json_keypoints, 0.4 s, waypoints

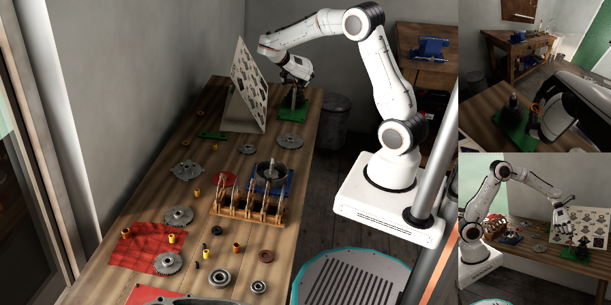R 555 -354 154, 18 -34 -92, -83 -56 4, 10, tips 25 43 154, 26 86 157, 9 64 89, -15 61 79, -31 60 72. Base. Camera -31 1226 1008, 40 -70 -59, -86 -51 1
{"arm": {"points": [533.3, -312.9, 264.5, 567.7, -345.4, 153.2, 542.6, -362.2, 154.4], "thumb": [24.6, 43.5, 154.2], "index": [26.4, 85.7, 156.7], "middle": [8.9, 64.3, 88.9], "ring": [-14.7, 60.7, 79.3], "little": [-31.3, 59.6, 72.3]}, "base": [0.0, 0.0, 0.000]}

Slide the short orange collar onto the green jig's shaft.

{"arm": {"points": [534.1, -313.3, 188.5, 564.4, -348.7, 77.5, 547.8, -359.8, 78.3], "thumb": [26.3, 60.9, 147.3], "index": [29.1, 67.0, 146.6], "middle": [8.9, 64.3, 88.8], "ring": [-14.3, 60.5, 79.7], "little": [-30.6, 59.5, 72.4]}}
